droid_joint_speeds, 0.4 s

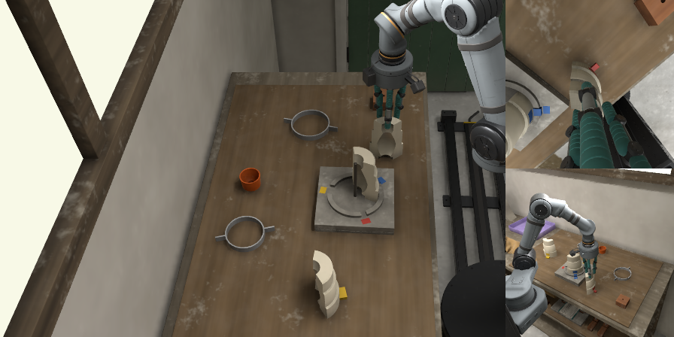R joints -31 76 19 113 -15 55 -57, 422 -153 157, 0 0 -100, -5 -100 0, 36. Torso joints 798. Base. Camera 493 1037 1290, 18 -65 -74, -98 -13 -12

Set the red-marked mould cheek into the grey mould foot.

[0.10, -0.11, -0.22, -0.14, -0.14, 0.44, -0.09, 0.99, 0.000, 0.000, 0.000, 0.000]
